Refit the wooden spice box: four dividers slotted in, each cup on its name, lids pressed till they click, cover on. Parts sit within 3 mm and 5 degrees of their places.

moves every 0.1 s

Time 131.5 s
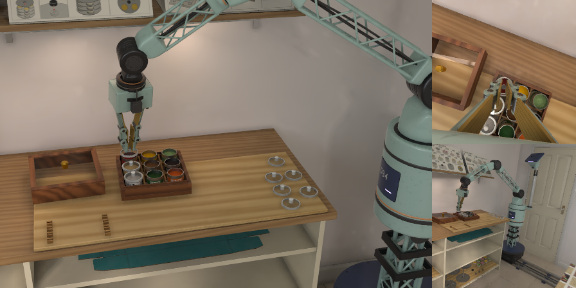C527 R431732700491598519589500545012e541590694

R499510500
R500507500
R500508500
R500508500
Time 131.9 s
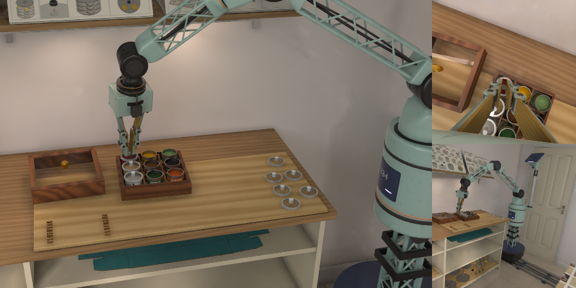C527 R431735700490598519589500545012e540592694

R500509500
hold
hold
R500505500
R500501501500500500520
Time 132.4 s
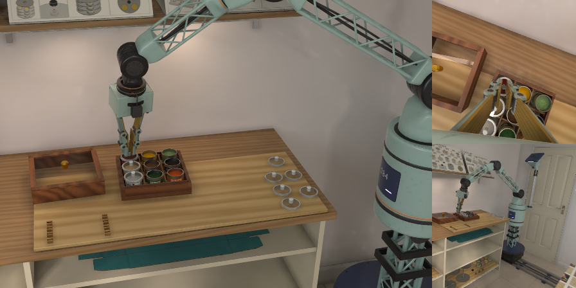C527 R431735700490598519589500545012e540592694

hold
hold
R500500500
hold
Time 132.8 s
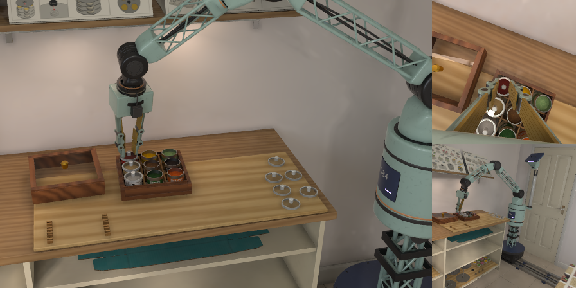C527 R431735700490598519589500545032e540592694

hold
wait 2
R503492499
R509485498
R527480494
